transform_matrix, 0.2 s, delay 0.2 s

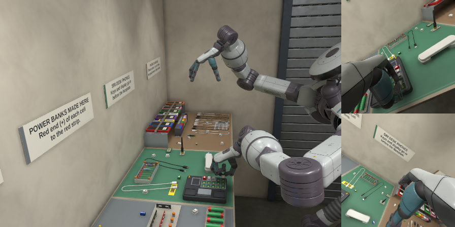R 722 -150 485, 0 0 -100, 100 0 0, 119, tips 21 -14 152, 30 130 154, 6 130 154. L 614 138 56, 0 0 -100, -100 -7 0, 0, tips 24 -42 133, 27 -71 136, 9 -55 79. Base. Camera 599 1331 773, 20 -93 -31, -98 -20 -4
right matrix: -0.002 1.000 -0.004 0.722 1.000 0.002 -0.003 -0.150 -0.003 -0.004 -1.000 0.485; gripper: 0.119; thumb: 0.021 -0.014 0.152; index: 0.030 0.130 0.154; middle: 0.006 0.130 0.154
left matrix: 0.068 -0.998 0.001 0.614 -0.998 -0.068 -0.004 0.138 0.004 -0.001 -1.000 0.056; gripper: 0.000; thumb: 0.024 -0.042 0.133; index: 0.027 -0.071 0.136; middle: 0.009 -0.055 0.079
base: 0.000 0.000 0.000

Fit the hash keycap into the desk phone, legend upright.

right matrix: -0.002 1.000 -0.005 0.722 1.000 0.002 -0.003 -0.151 -0.003 -0.005 -1.000 0.485; middle: 0.006 0.130 0.155
left matrix: 0.062 -0.998 -0.002 0.614 -0.998 -0.062 0.004 0.138 -0.004 0.002 -1.000 0.053; thumb: 0.026 -0.046 0.131; index: 0.028 -0.067 0.134; middle: 0.009 -0.056 0.078
base: 0.000 0.000 0.001
